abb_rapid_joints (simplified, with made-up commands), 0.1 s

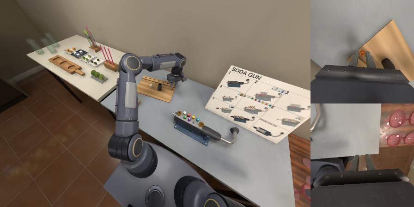R joints -11 -15 -33 108 -28 79 -17, 267 -420 182, 0 0 -100, -1 -100 0, 20. L joints 18 51 37 68 -50 77 -103, 590 226 43, 0 0 -100, -79 61 0, 22. Torso joints 496. Base. Head 33 54. Camera 34 39 620, 49 31 -81, 54 -84 0
T_ROB_R: MoveAbsJ [-11.4,-15.4,-32.8,107.9,-27.5,78.5,-16.7], v10, fine, tool0;
T_ROB_R: g_MoveTo 20.2;
T_ROB_L: MoveAbsJ [18.2,51.2,37.0,68.4,-49.5,76.7,-103.4], v10, fine, tool0;
T_ROB_L: g_MoveTo 22.3;
Set_torso [495.9];
Set_base [0.0,0.0,0.0];
Set_head [32.5,54.3];

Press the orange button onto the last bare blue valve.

T_ROB_L: MoveAbsJ [18.3,51.4,36.9,68.4,-49.6,76.5,-103.4], v10, fine, tool0;
Set_base [-0.2,0.0,0.0];
